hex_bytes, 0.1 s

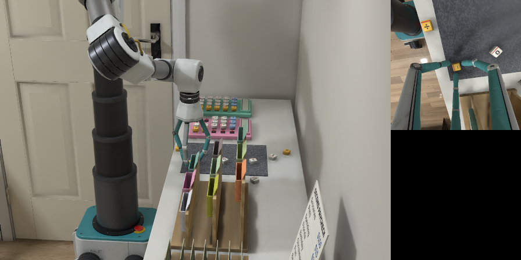R -20 832 1610, 0 100 0, 72 0 -70, 34, tips 0 -24 199, 20 12 200, -20 12 200. Base. Camera 853, 0 41 91, 100 0 0

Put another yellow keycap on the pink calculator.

800800800800800800CDB800800800800800800800800800800800800
